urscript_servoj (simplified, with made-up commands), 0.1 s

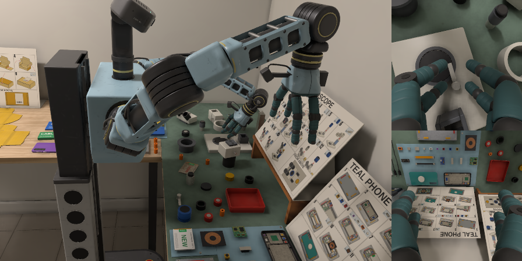R joints 160 44 -140 73 -50 110 105, 442 -358 1227, 0 0 -100, 0 100 0, 112, tips 19 -66 131, 19 66 131, -19 66 131, -19 -66 131. L joints 97 28 -124 58 -70 101 97, 491 309 862, -49 26 -83, 32 94 11, 24, tips 19 20 131, 19 -20 131, -19 -22 132, -19 21 131. Torso joints 649. Base. Camera 116 -973 1530, 16 88 -46, 99 -14 7
right: servoj([2.7855, 0.7601, -2.4372, 1.2777, -0.8685, 1.9193, 1.8405])
right: rq_move(0)
right: set_thumb([0.019, -0.066, 0.131])
right: set_index([0.019, 0.066, 0.131])
right: set_middle([-0.019, 0.066, 0.131])
right: set_ring([-0.019, -0.066, 0.131])
left: servoj([1.6898, 0.4826, -2.1656, 1.0068, -1.2162, 1.7664, 1.6982])
left: rq_move(200)
left: set_thumb([0.019, 0.020, 0.131])
left: set_index([0.019, -0.020, 0.131])
left: set_middle([-0.019, -0.022, 0.132])
left: set_ring([-0.019, 0.021, 0.131])
set_torso([0.649])
set_base([0.000, 0.000, 0.0000])

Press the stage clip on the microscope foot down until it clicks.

left: rq_move(213)
left: set_thumb([0.019, 0.015, 0.131])
left: set_index([0.019, -0.014, 0.131])
left: set_middle([-0.019, -0.016, 0.132])
left: set_ring([-0.019, 0.016, 0.131])
